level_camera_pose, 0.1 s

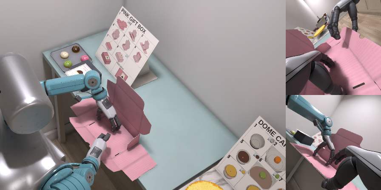R -30 1270 842, 11 78 62, 43 -60 68, 62, tips 15 7 124, 21 84 125, 4 84 125. L -11 1302 982, -1 100 1, -79 -1 62, 75, tips 15 -2 125, 21 -92 125, 4 -93 125. Base. Camera 1319, 9 74 67, 99 -11 0
R492818461511578562543440568062t500500500i500500500m500500500 L497826495499600501421499562075t500500500i500500500m500500500 B500500500

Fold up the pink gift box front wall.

R497812464511581558548445568060t500502500 L497828495496600502421495562079m499493501
